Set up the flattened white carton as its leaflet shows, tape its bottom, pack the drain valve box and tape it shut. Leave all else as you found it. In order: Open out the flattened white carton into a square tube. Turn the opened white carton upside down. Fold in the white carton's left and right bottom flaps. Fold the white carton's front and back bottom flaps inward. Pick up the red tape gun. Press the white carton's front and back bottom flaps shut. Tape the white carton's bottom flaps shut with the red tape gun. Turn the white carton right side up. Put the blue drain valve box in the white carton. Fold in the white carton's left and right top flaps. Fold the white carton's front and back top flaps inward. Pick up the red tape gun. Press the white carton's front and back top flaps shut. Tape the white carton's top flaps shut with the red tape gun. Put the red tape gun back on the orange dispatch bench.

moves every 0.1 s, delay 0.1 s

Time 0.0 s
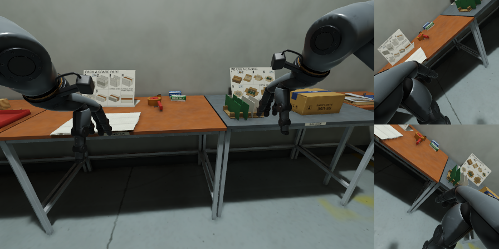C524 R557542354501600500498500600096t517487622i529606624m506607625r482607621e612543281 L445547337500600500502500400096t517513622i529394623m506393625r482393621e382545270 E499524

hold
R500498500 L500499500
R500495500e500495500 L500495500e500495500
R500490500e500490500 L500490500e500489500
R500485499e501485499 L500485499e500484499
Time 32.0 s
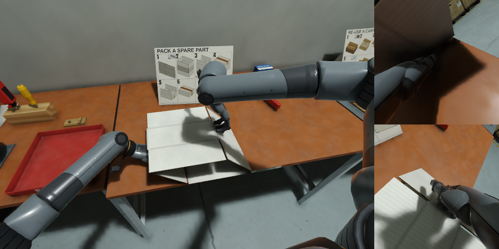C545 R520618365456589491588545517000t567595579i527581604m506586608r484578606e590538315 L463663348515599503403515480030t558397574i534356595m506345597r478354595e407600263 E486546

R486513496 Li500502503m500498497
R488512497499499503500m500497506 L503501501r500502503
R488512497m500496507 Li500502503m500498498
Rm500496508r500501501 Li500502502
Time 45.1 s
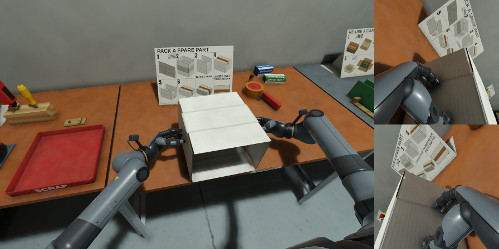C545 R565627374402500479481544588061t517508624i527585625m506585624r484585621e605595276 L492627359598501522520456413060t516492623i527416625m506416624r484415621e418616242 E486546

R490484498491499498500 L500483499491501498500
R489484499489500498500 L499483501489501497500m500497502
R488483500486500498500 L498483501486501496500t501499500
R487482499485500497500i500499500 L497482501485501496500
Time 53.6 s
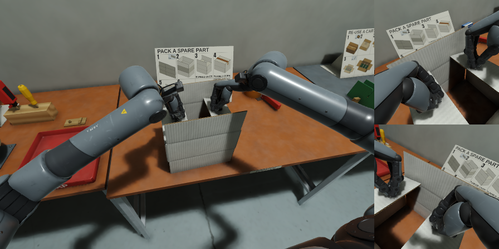C545 R524600368470593477454507588000t515545621i524550624m506549624r487549620e612566292 L495601360537592493499492400000t515455622i524450624m506450624r487451620e412584281 E486546

R496535496503500493500 L505535499500500508500
R506531500504500491500 L495532498499500511500
R511528501505501489500 L490527497499500512500
R513523502505501489500 L488522497500500511500
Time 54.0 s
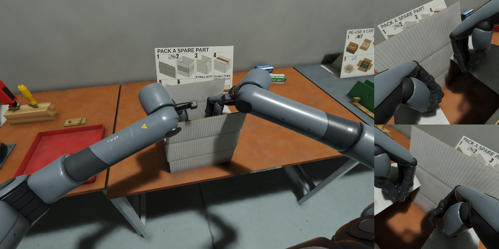C545 R523613366481597482455508589000t515545621i524550624m506550624r487549620e610571292 L496613360525597492500492400000t515455622i524450624m506450624r487451620e416587282 E486546

R513517503504500491500 L487518497500500510500
R512512503503500494500 L487513498499500508500
R511509503502500496500 L489509498499499505500
R508506502 L492506499
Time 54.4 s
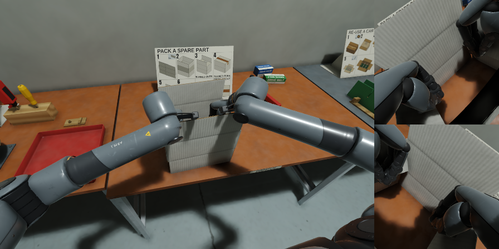C545 R528619367492599488456507589000t515545621i524550624m506550624r487550620e610572291 L491620358512599492501491400000t515455622i524450624m506450624r487450620e415586282 E486546

R505503501500500499500 L495503499
L497502500
hold
L499501500500500500500
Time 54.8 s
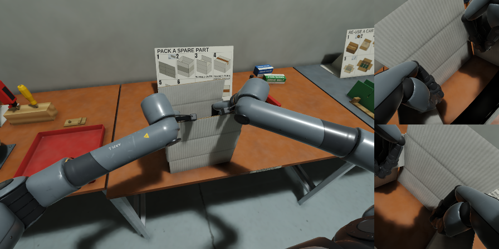C545 R530620368494599488456508589000t515545621i524550624m506550624r487550620e611571291 L489620358511599492502491400000t515455622i524450624m506450624r487449621e414587281 E486546

hold
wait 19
R499500500499500501500 L501500501500500499500
R490493498497500505500 L509492503500500494500e502498502
R482485497496500510500 L517484505500500489500e504498503
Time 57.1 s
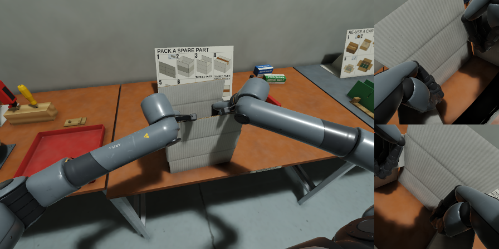C545 R529620367493599487456508589000t515545621i524550624m506550624r487550621e611571291 L490620358512599492502491400000t515455622i524450624m506450624r487449621e414587281 E486546

R484482497495500511500 L515481504500500489500
R490481498495500510500 L510481503500500489500
R493481499496500509500 L507482502500500489500
R494480499496500509500 L505481502501500490500
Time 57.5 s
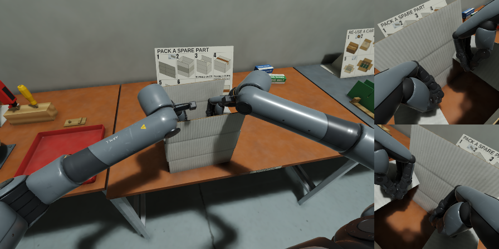C545 R522612366478595480454508589000t515545621i524550624m506550624r487552621e610571291 L496612360529595492500491400000t515455622i524450624m506450624r487448621e415586282 E486546

R499474501497500507500 L500475501501500493500
R507469504498500504500 L492469500500500496500
R519471509 L479471499
R527477511 L470478499
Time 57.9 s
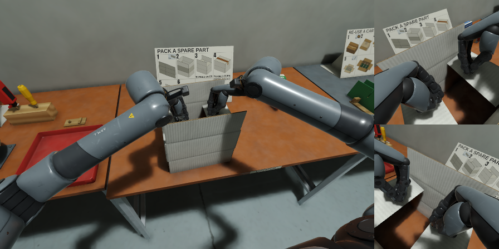C545 R524601367470593477454507588000t515545621i524550624m506550624r487552621e611568291 L495601360537592492500492400000t515455622i524450624m506450624r487448621e414586281 E486546

R519487507 L478489499
R506496503
hold
hold
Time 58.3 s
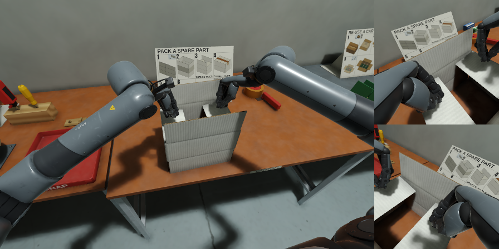C545 R530596370470592476454508588000t515545621i524550624m506550624r487552621e613564290 L488596360537592492499492400000t515455622i524450624m506450624r487448621e409584279 E486546

hold
hold
hold
R499500499
hold
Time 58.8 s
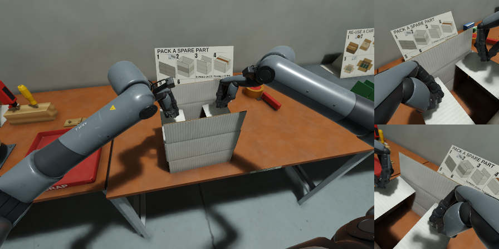C545 R530596370470592476454508588000t515545621i524550624m506550624r487552621e613564291 L488596360537592492499492400000t515455622i524450624m506450624r487448621e409584279 E486546

hold
hold
R502482500502494500500 L498483499503506501500
R504465501504489500500 L496467499505513503500
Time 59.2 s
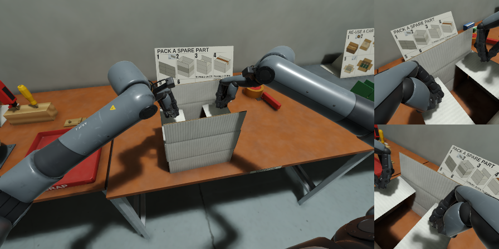C545 R530596369471593476453508588000t515545621i524550624m506550624r487552621e613564290 L488596360537593492498492400000t515455622i524450624m506450624r487448621e409584279 E486546

R502461502504487500500 L495461498506515504500
R499466504504486500500 L497463497506515503500e493478507
R495473508504486500500e488495518 L503471491506515503500
R490480513504486499500 L510481484506515503500
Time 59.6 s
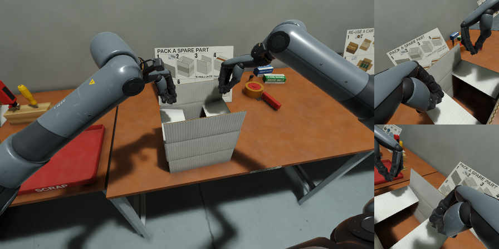C545 R531580371475594477436502577000t515545621i524550624m506550624r487552621e611561295 L486579359531595493476501403000t515455622i524450624m506450624r487448621e406575282 E486546

R484489518504487499500 L518491477506515503500
R480497522504487499500 L523497471505515503500t507468481
R478500523504487499500 L525500469505515503500
R477500523504487500500 L525500469506515504500
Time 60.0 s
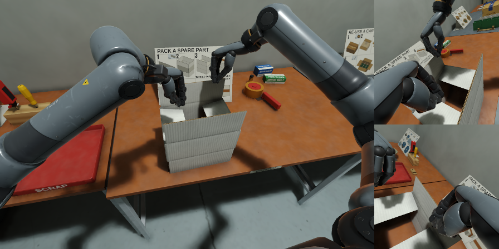C545 R524576380481596478421499562000t515546621i524550624m506550624r487552621e601561306 L494576348524597495454507411000t515455622i524450624m506450624r487448621e405573283 E486546

R477500523504487500500 L525500469506515504500
R477501523505487500500 L525499468505515503500
R477506518505487499500 L525500469505515503500
R477513513504489499500 L525503471505515503500
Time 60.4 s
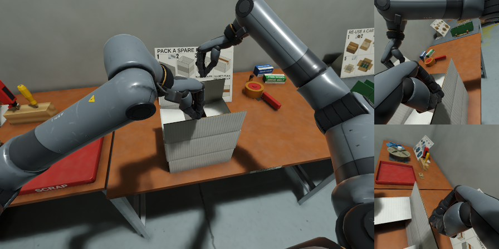C545 R514576390486597481411495544000t515546621i524550624m506550624r487552621e585561317 L506576334518598499435511425000t515455622i524450624m506450624r487448621e407574284 E486546

R478519508503491500500 L526516481505513502500
R481522503503493500500 L526528492504511502500
R486521500503495500500 L521528499503508502500
R491516498502497500500 L514521503502505501500
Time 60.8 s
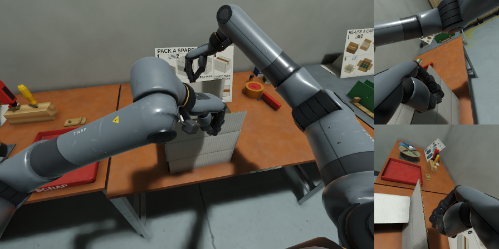C545 R505584393489598483405495532000t515546621i524550624m506550624r487552621e575562321 L517584328514599502421513440000t515455622i524450624m506450624r487448621e412576286 E486546

R497506489 L504509511
R502499480 L497500519
R505497476 L495498523
R506501476499500501500 L495501523501500499500
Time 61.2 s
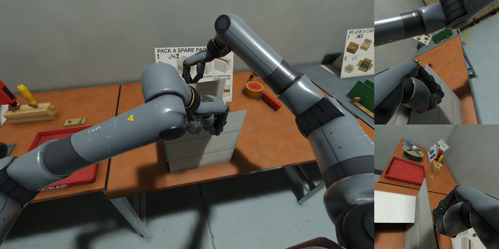C545 R504587387489598485405494530000t515546621i524551624m506550624r487552621e578566319 L518588334513599503419513442000t515455622i524450624m506450624r487449621e414577286 E486546

R508505477499500503500t506528484i498478490m500490495r500496500e524507486 L492505524501500496500
R510509478498500506500t507531481i498475488m500489494 L487509524501499494500
R514516481497501507500t507529482 L482514520502499493500
R519521486497501506500t506525486i498477489m500490495 L479519515502499493500
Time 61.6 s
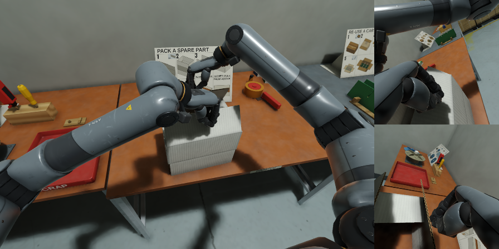C545 R507589378483597483406488531000t516547621i524552625m506550624r487548621e588569313 L515590343520598505420519443000t515455622i524450624m506450624r487450620e413578286 E486546

R521524490497501506500t505521489i498480491m500491496 L477523512501498494500
R520525493498501506500t504514494i499487494m500495497r500504500 L477524512500498494500
R517523492498501505500 L477522513500499494500
R514519491498501504500t504516492i499486493m500494496 L480518512500499495500
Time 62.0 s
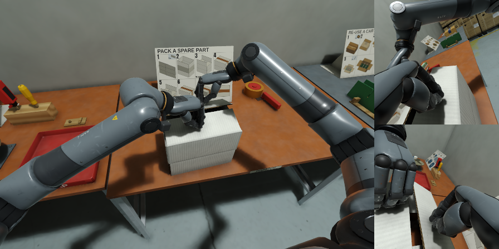C545 R515597374473594482408480533000t516546621i524552625m506551624r487549621e596576305 L506598348530595507423528443000t515455622i524450624m506450624r487448621e407585278 E486546

R508512494t505522489i499482491m500492495r500501500 L488512508500499497500
Rt505523488m500490495
R502505500498500500500t505524488i499482491
Rt506524487i498481491
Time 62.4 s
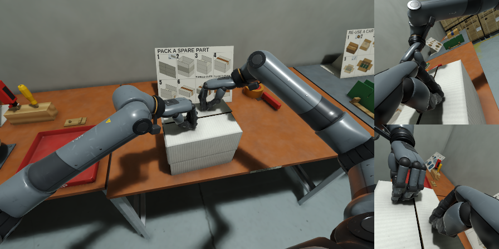C545 R517600372470593481409477534000t515546621i524551625m506552624r487552621e600578301 L502601351533594508425532443000t515455622i524450624m506450624r487448621e405587274 E486546

R502502500i499482491 L498499501t507470482i498521489m500509495r500499500
R504483500t503508497i500496498m500504500r499511502 L496481500t503491497i500499499m500489502r499485503
R507461501t501474505i502525503m500529503r497531503 L493461499t498541504i503466502m500455502r495450500
R508450502t501453504i504544501m500542502r496544500 L493451497t499568495i506435491m500431492r494435491
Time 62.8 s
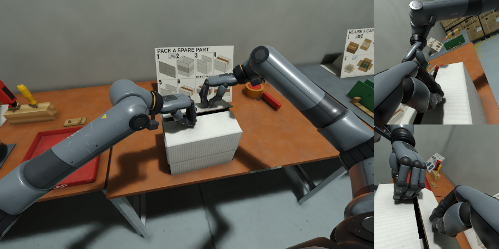C545 R519594371470593480409478534000t515547621i524554625m506554624r486558623e600577300 L501595350533594508425531442000t516454621i524446625m506445624r486440623e404586274 E486546

R507447501t500450502i504539500r497533498e501476509 L492450497499499501500t501570490i507435487m500437486r495445485
R504446501500502497500t501459496i503526497m500518498 L487461498496496503500t503544486
R502446500500506494500t501483497m500510498r499507498 L483475498492493506500t502519490i502484491m500487492r499489493
R500449500499509491500t501495499 L479486499491490507500m500497498
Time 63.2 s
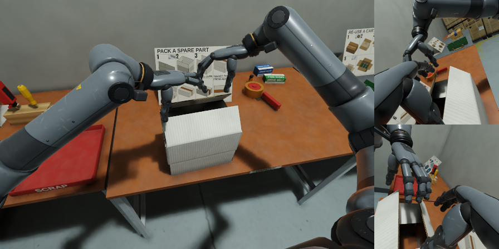C545 R521571372473594481409481537085t516494623i528597626m506594626r483597622e600567304 L496577349530595506426527438096t516526616i531379614m506375613r480377610e402576279 E486546

R498450499500512489500t500502501 L478492499491488508500
R497455499501513489500 L479494499491487508500t500501498
R498461499502514489500 L480495499492486507500
R499468499504515490500 L480495499493486507500
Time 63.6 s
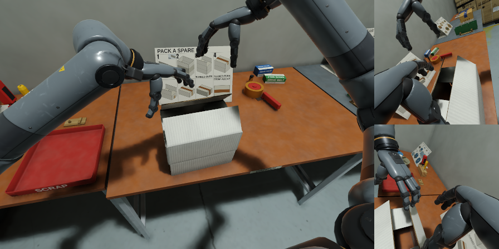C545 R521551372485598485415495553089t517493624i528599625m506599625r483600621e599554309 L486573348519598497438509422096t517531611i531376611m506374612r480375609e399568280 E486546

R499475499505515492500t500501500 L480495499494486507500
R498483498506515494500 L480496499494485507500
R499491499507515495500 L480496499495484506500
R499501499508515496500 L481496498496484505500
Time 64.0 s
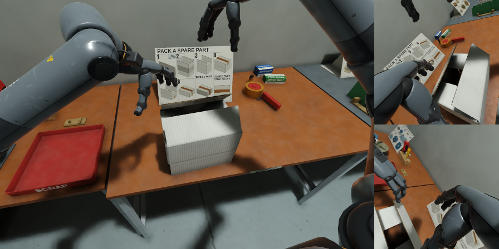C545 R521541372494600496430499571088t517494624i528599625m506599625r483600621e598545310 L477571348511599491457496410096t516531610i531376611m506374612r480375609e397563280 E486546

R499509499510515497500 L481495498497484505500
R500518499511515499500 L481495499498483505500
R500526499511514501500 L481496499499483505500
R500535500511513503500e518508481 L482496498499483505500
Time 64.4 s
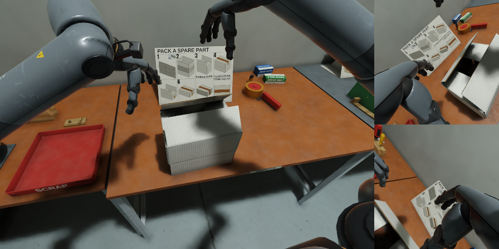C545 R521547372498599512448489585088t517494624i528599625m506599625r483600621e602545306 L468569347506599489483490402096t516531610i531376611m506374612r480375609e395558279 E486546

R500541500512512504500 L482495498500483504500e494489496
R500547499512511505500 L482496499500483503500
R500550499512510506500 L482496499501483503500
R500553500511509506500 L482496498502483503500
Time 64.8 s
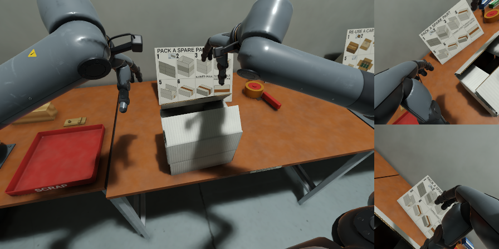C545 R521565372495595530465470589088t517494624i528599625m506599625r483600621e609550298 L460566346504599490510490401096t516531610i531376611m506374612r480375609e393554277 E486546

R500550500509507505500 L482496498502483503500e495489495
R500531500505504503500 L482496498502483503500e493480494
R500511500 L482496498503483502500e493480492
L483497497504484502500e493480491
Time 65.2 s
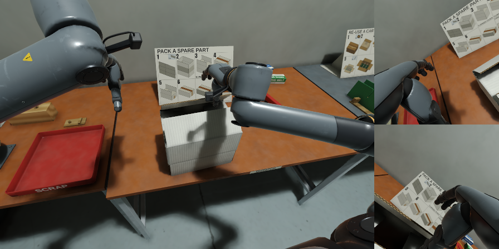C545 R520582372492591540475459588088t517494624i528599625m506599625r483600621e612561292 L451565345502600495536495407096t516531610i531376611m506374612r480375609e390549275 E486546

L484496498504485502500e494481492
L490497499503490501500e497488495
Le499495498
hold
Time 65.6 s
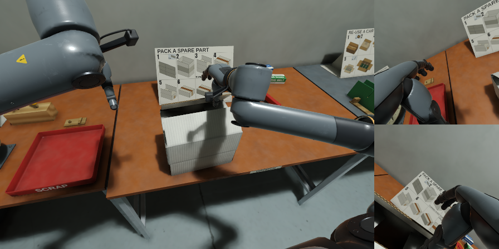C545 R520582372492591540475459588088t517494624i528599625m506599625r483600621e612561293 L446563345500600501553500415096t516531610i531376611m506374612r480375609e388542272 E486546

R500499500 L500500500
R500496499
R500479499
R500464499
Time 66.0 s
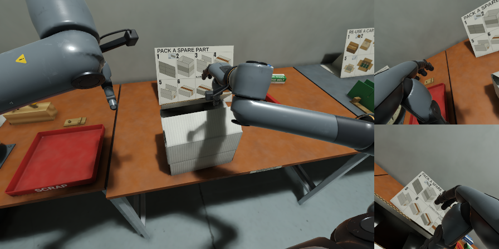C545 R520580372492591540475459588088t517494624i528599625m506599625r483600621e612561292 L446563345500600500552500415096t516531610i531376611m506374612r480375609e388542272 E486546

R499473499
R500491499
R500499500
hold
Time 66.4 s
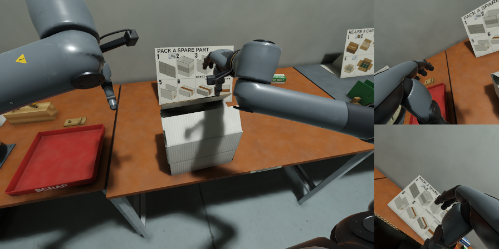C545 R521571372492591540475459588088t517494624i528599625m506599625r483600621e612557294 L446563345500600500552500415096t516531610i531376611m506374612r480375609e388542272 E486546

hold
hold
B500500499
B500500494
B500500487
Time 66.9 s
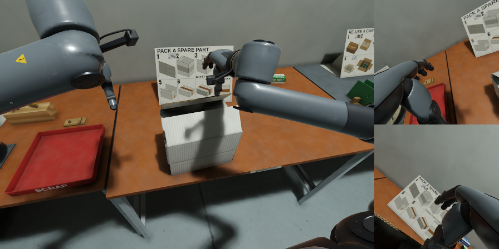C545 R520571372492591540475459588088t517494624i528599625m506599625r483600621e612557294 L446563345500600500552500415096t516531610i531376611m506374612r480375609e388542272 E486546

B500500478
R502500500 L502500500 B500500472
B500500466
B500500461
